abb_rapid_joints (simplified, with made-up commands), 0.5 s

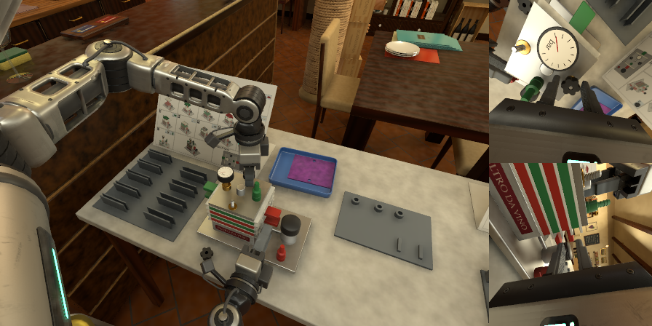R joints 4 11 -56 95 -85 -25 5, 426 80 96, 86 51 0, 1 0 100, 21. L joints 90 45 -102 94 89 -78 -164, 473 215 151, 0 0 -100, 55 83 0, 40. Torso joints 473. Base. Camera 192 -179 662, 40 59 -70, 82 -57 -1
T_ROB_R: MoveAbsJ [4.2,11.0,-55.8,94.5,-84.6,-24.7,5.0], v10, fine, tool0;
T_ROB_R: g_MoveTo 21.4;
T_ROB_L: MoveAbsJ [90.4,44.7,-102.1,94.3,89.4,-78.1,-164.0], v10, fine, tool0;
T_ROB_L: g_MoveTo 40.4;
Set_torso [472.9];
Set_base [0.0,0.0,0.0];

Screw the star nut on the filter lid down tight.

T_ROB_R: MoveAbsJ [4.2,11.0,-55.8,94.6,-84.5,-24.7,4.8], v10, fine, tool0;
T_ROB_L: MoveAbsJ [90.9,44.5,-102.9,94.3,89.6,-77.6,-107.1], v10, fine, tool0;
Set_base [0.1,0.0,0.0];
